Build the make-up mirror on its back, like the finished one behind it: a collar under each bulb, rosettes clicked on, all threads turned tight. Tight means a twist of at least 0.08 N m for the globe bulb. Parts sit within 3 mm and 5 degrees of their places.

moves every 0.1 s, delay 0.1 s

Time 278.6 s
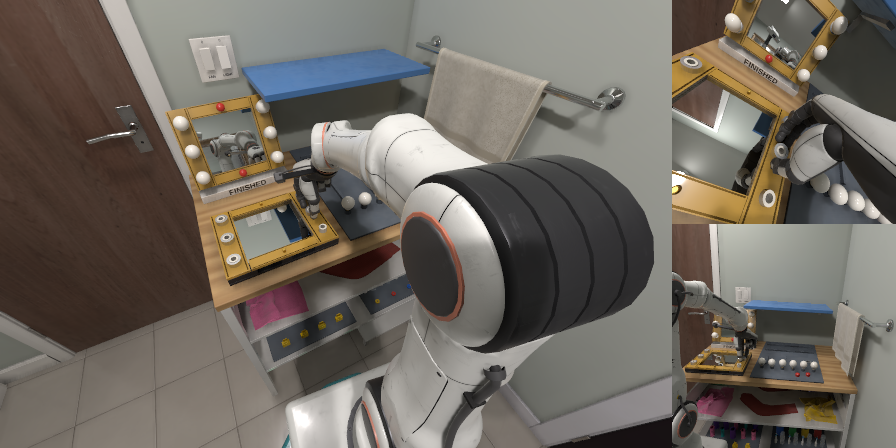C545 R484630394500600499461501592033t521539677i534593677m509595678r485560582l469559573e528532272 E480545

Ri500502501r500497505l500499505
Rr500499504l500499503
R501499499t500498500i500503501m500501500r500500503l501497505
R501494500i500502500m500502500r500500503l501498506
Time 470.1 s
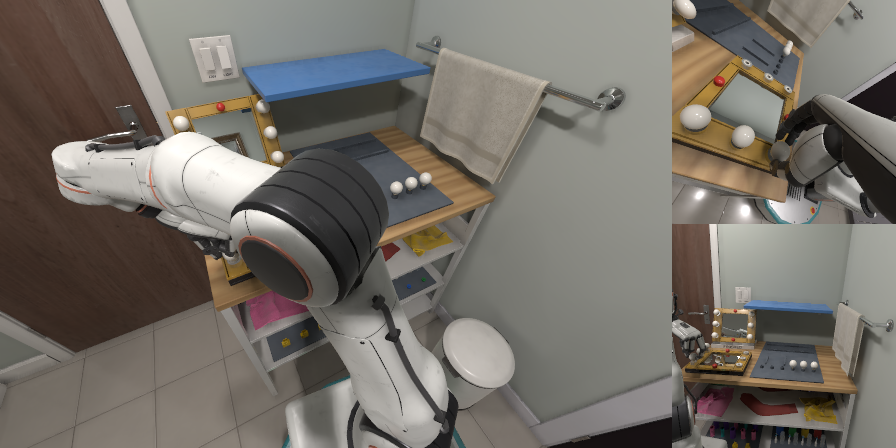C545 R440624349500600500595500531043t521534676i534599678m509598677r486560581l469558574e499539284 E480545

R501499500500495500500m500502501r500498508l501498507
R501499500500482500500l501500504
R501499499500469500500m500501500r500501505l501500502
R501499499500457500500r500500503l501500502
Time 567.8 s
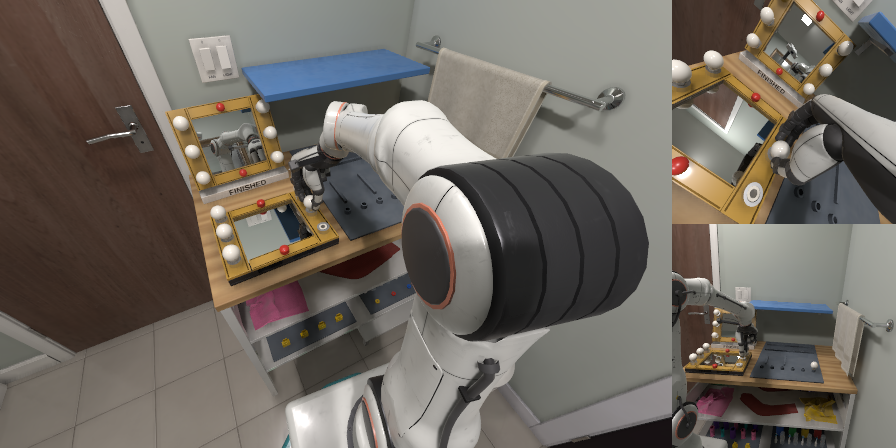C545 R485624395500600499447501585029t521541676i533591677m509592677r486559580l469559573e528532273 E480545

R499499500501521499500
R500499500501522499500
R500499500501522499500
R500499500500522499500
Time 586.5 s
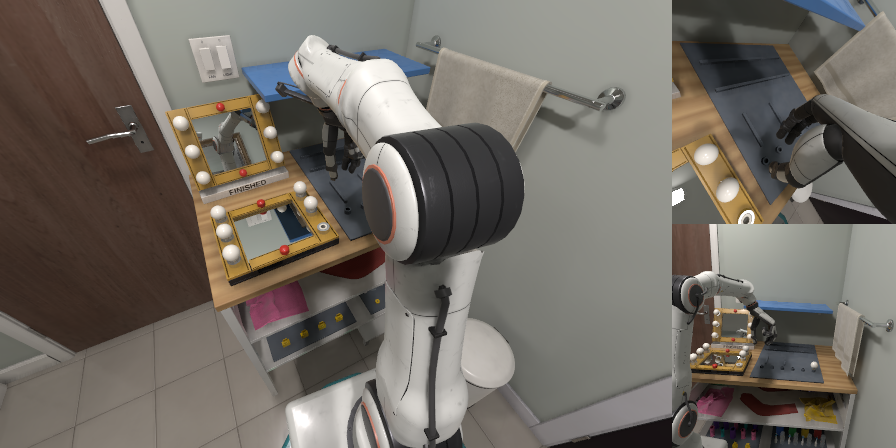C545 R511606410496599483554516582047t521532677i534600678m509600678r486557594l469556584e525535291 E480545

R542499519500482502500
R542499518501482502500
R542501517502483502500
R540503516502484502500
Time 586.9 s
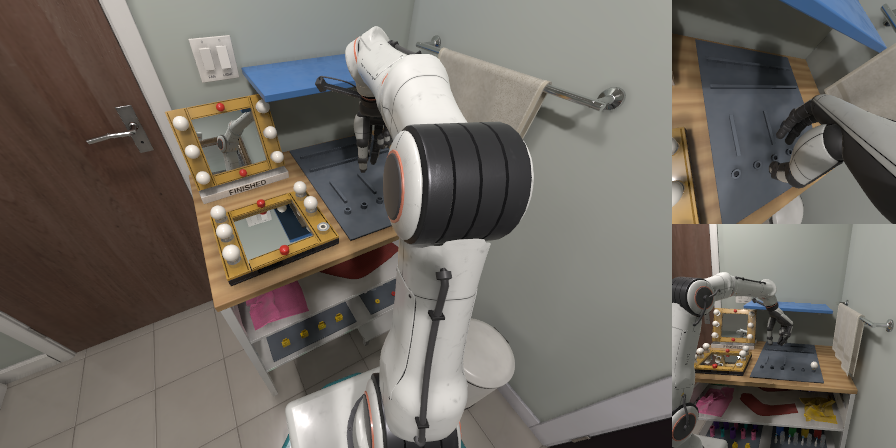C545 R529606419498598481529519594047t521532677i534600678m509600678r486557594l469556584e530537296 E480545

R539503515502484501500
R538504513503484501500
R538505512504484502500
R538506511504484502500
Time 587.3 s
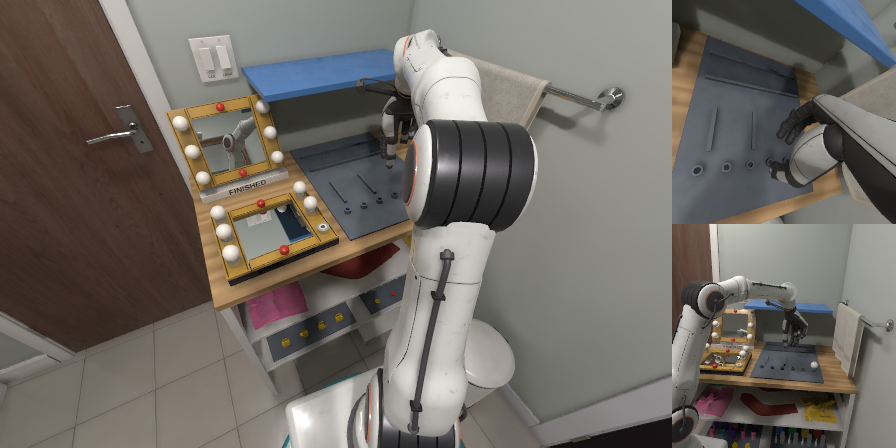C545 R544607425500598482507518598047t521532677i534600678m509600678r486557594l469556584e534539301 E480545

R536507510504485501500
R536507509504485501500
R535509507505484502500
R534510507506484502500
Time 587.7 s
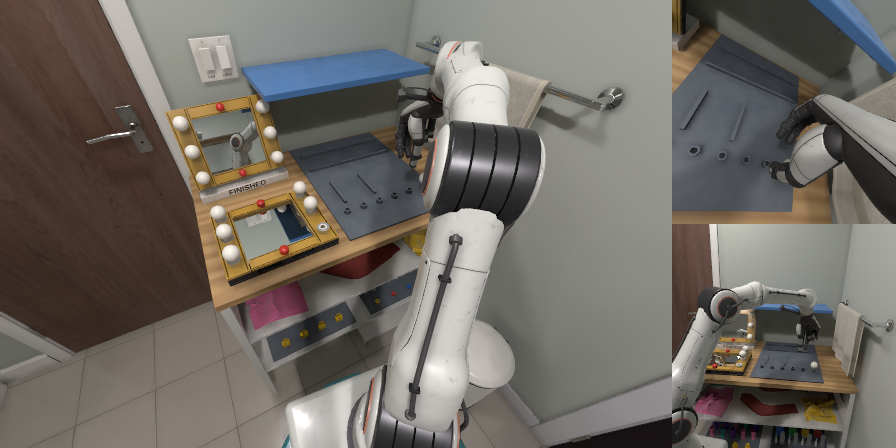C545 R560611430502599488482512598047t521532677i534600678m509600678r486557594l469556584e541543307 E480545

R530511506506485502500
R525512504505486502500
R518512502504489501500
R511510501504492501500
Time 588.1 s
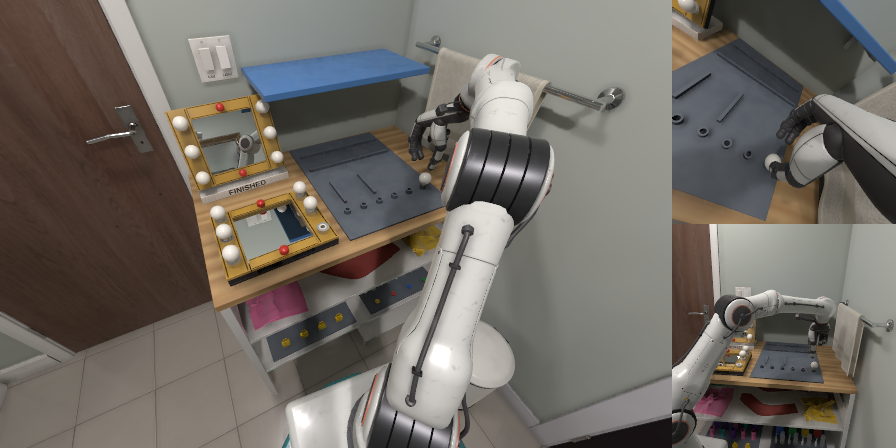C545 R575617434501600497457503590047t521532677i534600678m509600678r486557594l469556584e551549314 E480545

R506506500502494501500
R503504499501496501500
R501502499
hold
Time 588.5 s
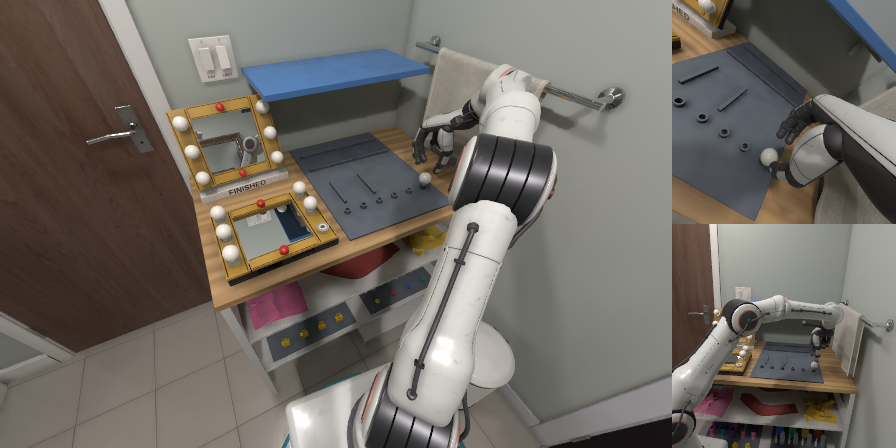C545 R577619435500600500450500587047t521532677i534600678m509600678r486557594l469556584e553551316 E480545

hold
hold
R499499499
hold
R498499499
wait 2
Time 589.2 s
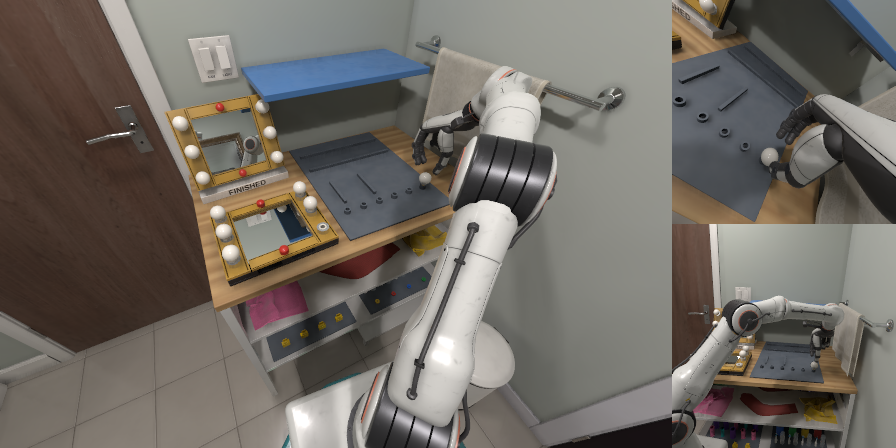C545 R577620435500600500450500587047t521532677i534600678m509600678r486557594l469556584e553551316 E480545

hold
R499509497
R499520497
R499521497
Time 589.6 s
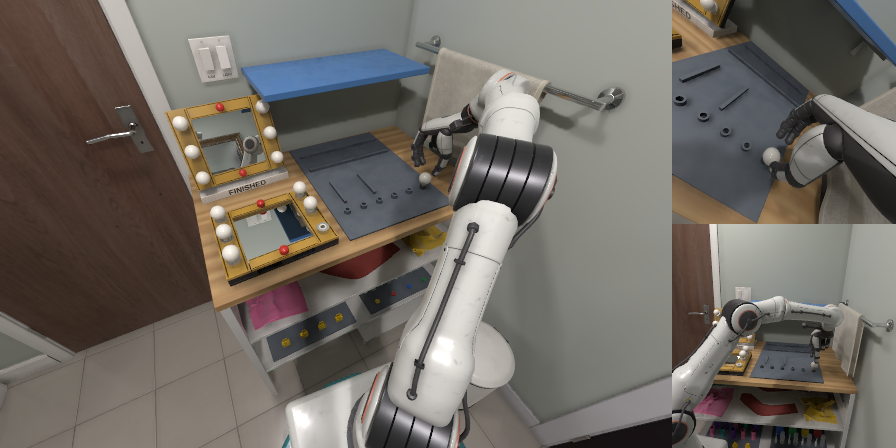C545 R577624434500600500450500587047t521532677i534600678m509600678r486557594l469556584e553551316 E480545

R499515498
R499510498
R500509499
R500505499
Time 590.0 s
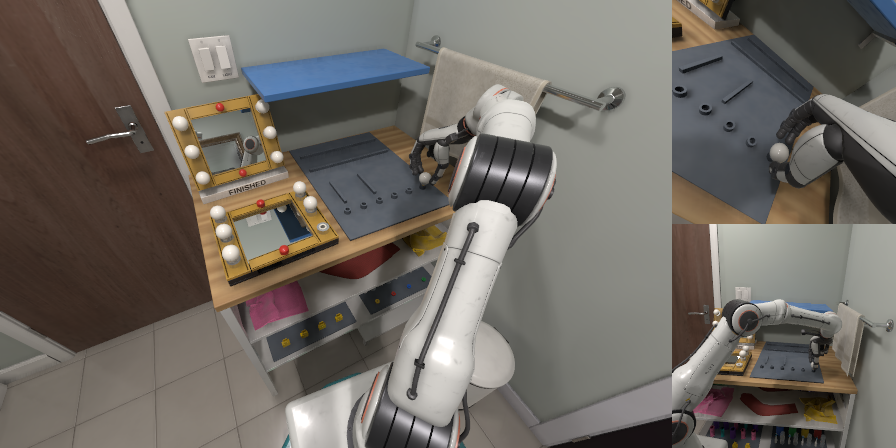C545 R577630434500600500450500587047t521532677i534600678m509600678r486557594l469556584e553551316 E480545

hold
hold
Rt500503500i500498500m500497500
Rt500509500i500492500m500492500
Rt500512500i500489500m500488500
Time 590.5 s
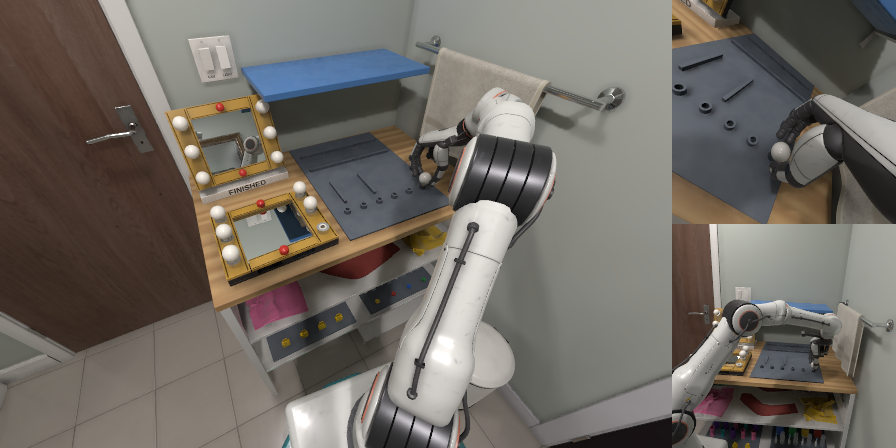C545 R577631434500600500450500587046t521533677i534600678m509600678r486557594l469556584e554551316 E480545

Rt500501500i499500500m500499500
Rt501505499i499500500m500498499r500500499l501500499
Rt501511497i499498499m500496498r500500496l501501496
R499497499t501515496i500493498m500493497
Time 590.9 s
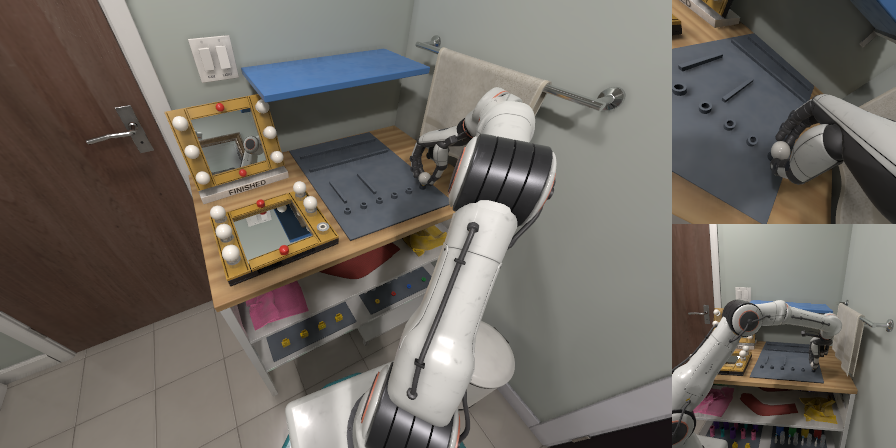C545 R577631434500600500450500587034t521539677i533595678m509594678r486557593l470556584e554551316 E480545

R499492499m500493497r500500496l501501496
R499486499500499500500i500494499m500491498r500500496l501501497
R499484499501498500500t500513497m500492498r500500496l500501497
R498487497501498499500r500501496l500501497
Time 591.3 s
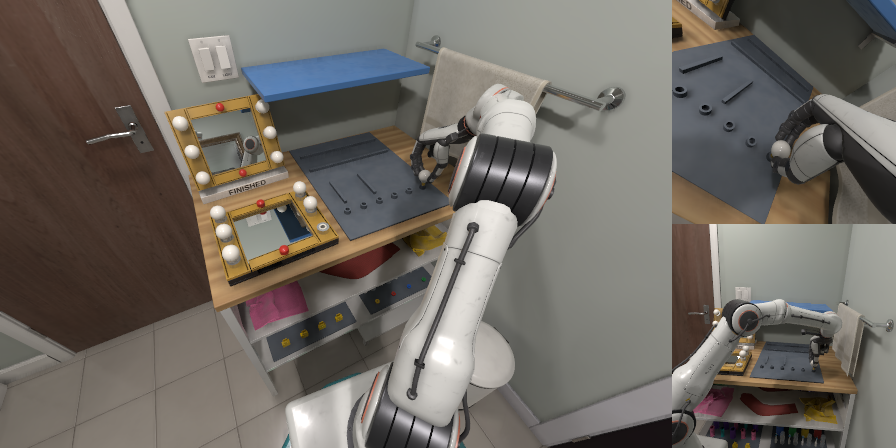C545 R577628434500600500450500586029t522542676i534593677m509593678r486557588l470557579e553551316 E480545

R495490496500496499500r499501496l500501497
R492492494500494500500
R487492491500491500500r499501496l500501497
R480490488500488500500
